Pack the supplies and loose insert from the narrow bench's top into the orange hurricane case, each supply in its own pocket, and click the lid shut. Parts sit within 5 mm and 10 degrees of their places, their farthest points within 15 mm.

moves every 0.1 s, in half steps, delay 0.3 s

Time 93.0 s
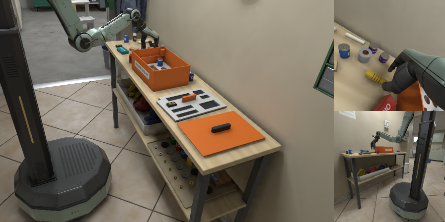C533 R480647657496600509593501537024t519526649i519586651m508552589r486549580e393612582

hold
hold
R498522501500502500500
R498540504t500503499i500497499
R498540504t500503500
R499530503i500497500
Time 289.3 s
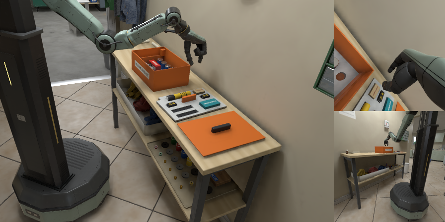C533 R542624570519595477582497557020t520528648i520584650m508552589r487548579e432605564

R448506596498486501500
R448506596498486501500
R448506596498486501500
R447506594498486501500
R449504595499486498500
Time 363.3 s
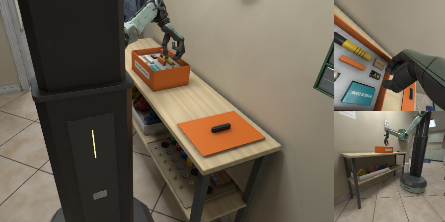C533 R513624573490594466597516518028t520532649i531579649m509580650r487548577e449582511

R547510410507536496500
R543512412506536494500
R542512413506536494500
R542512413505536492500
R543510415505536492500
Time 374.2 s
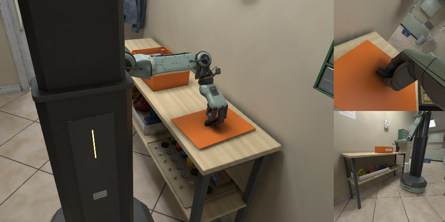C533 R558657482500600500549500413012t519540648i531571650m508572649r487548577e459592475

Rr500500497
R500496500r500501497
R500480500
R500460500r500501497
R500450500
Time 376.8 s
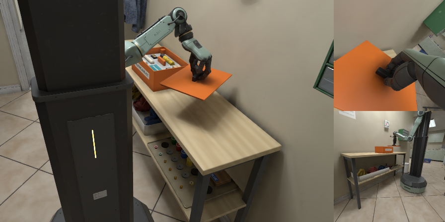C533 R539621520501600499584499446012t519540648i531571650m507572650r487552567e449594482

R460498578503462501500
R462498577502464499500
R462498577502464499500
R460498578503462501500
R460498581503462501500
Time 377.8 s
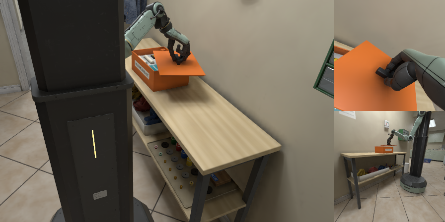C533 R518621565502600501599498515012t519540648i531571650m507572650r487552567e442594488

R462496577503476501500
R471496559503484501500
R485496531503492501500
R495498508
hold
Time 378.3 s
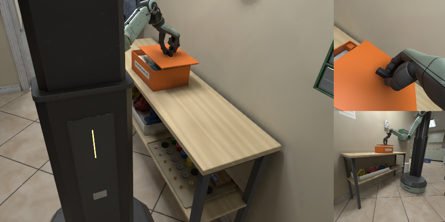C533 R506621589501600501591499542012t519540648i531571650m507572650r487552567e442590498

hold
hold
Ri497484494
hold
hold
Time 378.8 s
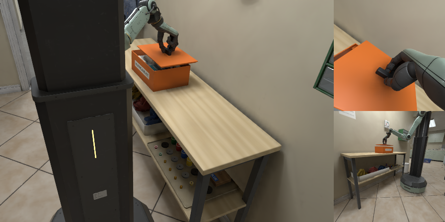C533 R505621592501600502590499544012t519540648i531571650m507572650r487552567e442589500

hold
R488500508499498498500
R475502516500498496500
R468504521498500494500
R469510518
R477514512
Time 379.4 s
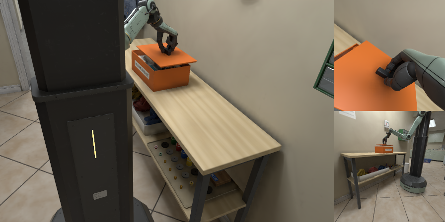C533 R503621593501600502589498545012t519540648i531571650m507572650r487552567e442589500

R488514508
R497508502
hold
hold
hold
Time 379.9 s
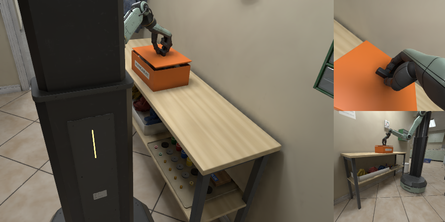C533 R497625597504600501589496545012t519540648i531571650m507572650r487552567e439589501

hold
R500502500
R500508500502502499500
R499508498
R499506498
R497502499
R494500502
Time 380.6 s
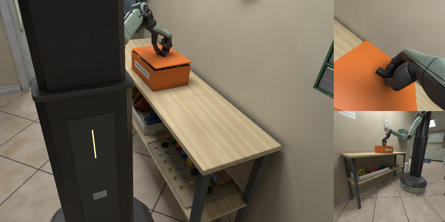C533 R498626597504600501590496544012t519540648i531571650m507572650r487552567e439590501

R491498504
R489498502
R493500500
R499502498499500503500
R500504500499500506500
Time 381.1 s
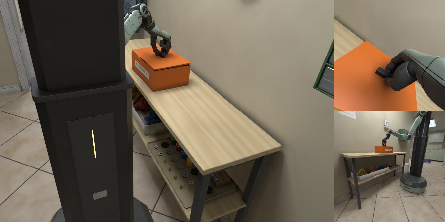C533 R496627597504600501590496544012t519540648i531571650m507572650r487552567e438590501

R502504499500500504500t505527490i496483493
R502502499
R502502499
hold
hold
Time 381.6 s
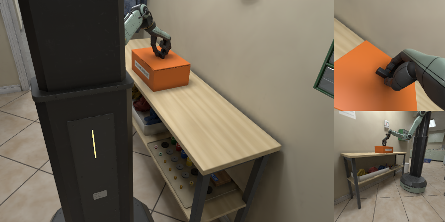C533 R496629597502600501590498544012t519541648i531571650m507572650r487552567e439590501

R502506499
R501510497
R501516497
R501520497
R501524497
R501528497
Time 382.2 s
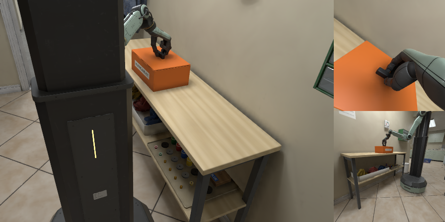C533 R496629597502600502590498544012t519540648i529571650m507572649r487552567e439590501

R501530497t504528489i499486495
hold
hold
R501536497
R501540497
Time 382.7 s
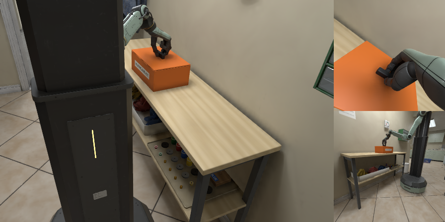C533 R496629597501600503590498544012t519541648i530571650m507572649r487552567e439590501

R501546497
R501550497
hold
hold
R501542497
R501534497
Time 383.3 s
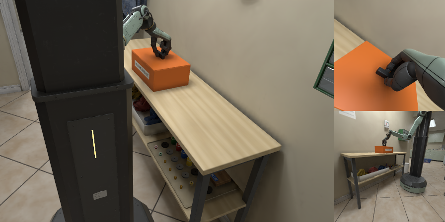C533 R496629597501600503590498544012t519541648i530571650m507572649r487552567e439589501

R501524497
R501516497
R501506497
R501500497
R499496498
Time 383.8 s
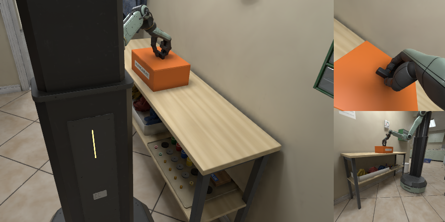C533 R496629597501600503590498544012t519540648i530571650m507572649r487552567e439590501

R499492498
hold
hold
R501494497
R502500499t503521493i498489496m500489495
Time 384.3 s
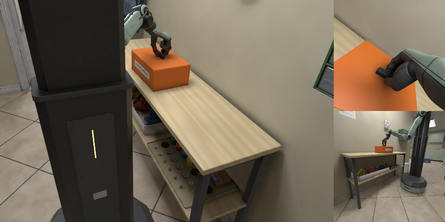C533 R496629597501600501590498544012t519541648i530571650m507572650r487552567e439590501

Rt501507498i499496499m500496499
Rt500500499i500501500m500501500
Rt500499500
Ri500501500m500501500
R499500498t500500499i500501500m500501500
Rt500498500i500503500m500503500
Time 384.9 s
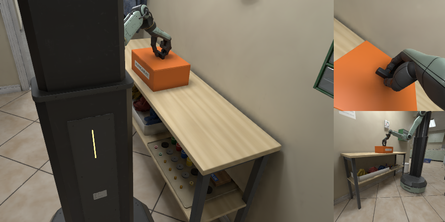C533 R497629597501600502590498544015t519538648i530572650m508573650r487552567e439590501

Rt500494500i500508500m500508500r500498504
Rt500493501r500498506
Rt500496501i500505500m500504500r500499506
Rr500499507
Rr500499506
R499494498t501499500r500498505
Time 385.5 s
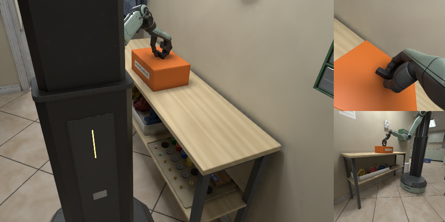C533 R497629597501600502590498544027t519533648i530579650m508580650r487550570e439590501

R496466498r500499503
R490436495t500498500i500501500m501501500
R476422489t500495500i500504500m501505500r500500501
R463422483t500492500i500508500m500508500
R451428479t500490500i500510500m500510500
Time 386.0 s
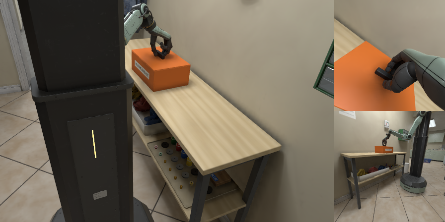C533 R496626597501600502590498544030t520531649i530581650m508581650r487549579e439590501

R446438475t500489500i500511500m500511500
R453452478t500489500i500511500m500511500
R463466483t500488500i500511500m500511500
R480482491t500489500i500511500m500511500
R493496497m500507500
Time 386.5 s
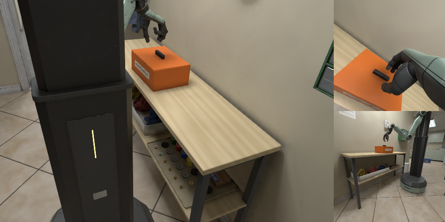C533 R486605592502600502590497544051t519521649i530592650m508592650r487549579e436590501

hold
R500500500
hold
hold
hold
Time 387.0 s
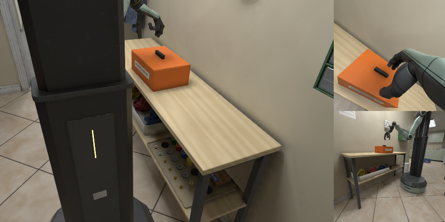C533 R481601590502600502590498544079t519507649i531606650m508605650r487549579e434590501

hold
hold
hold
hold
hold
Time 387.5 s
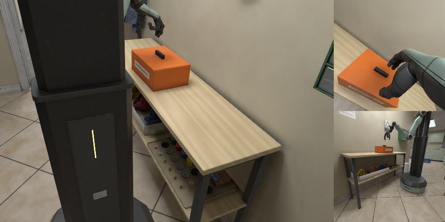C533 R481601590501600502590498544079t519507649i531606650m508605650r487549579e434590502

hold
hold
hold
hold
hold
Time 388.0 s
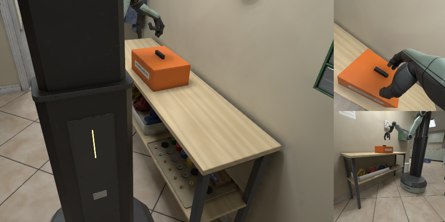C533 R481601590501600502590498544079t519507649i531606650m508605650r487549579e434590502

done
